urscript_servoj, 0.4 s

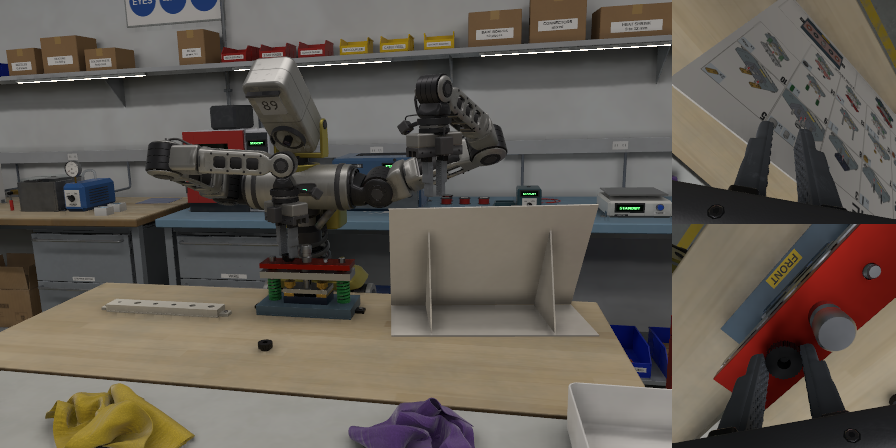R joints 110 8 -91 109 -70 85 -47, 295 43 143, 0 0 -100, 53 85 0, 28. L joints 163 70 -131 100 -63 115 -112, 334 395 296, 0 0 -100, -66 75 0, 19. Torso joints 393. Base. Camera 1564 522 467, -95 -27 -19, -26 96 -4
servoj([1.9242, 0.1384, -1.5870, 1.9110, -1.2297, 1.4860, -0.8287]) # right
rq_move(190) # right
servoj([2.8526, 1.2179, -2.2945, 1.7432, -1.1078, 2.0051, -1.9497]) # left
rq_move(210) # left
set_torso([0.393])
set_base([0.000, 0.000, 0.0000])

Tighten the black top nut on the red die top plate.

servoj([2.0183, 0.1324, -1.6694, 1.9106, -1.1604, 1.3963, -0.0630]) # right
rq_move(254) # right
set_base([0.000, 0.000, -0.0003])
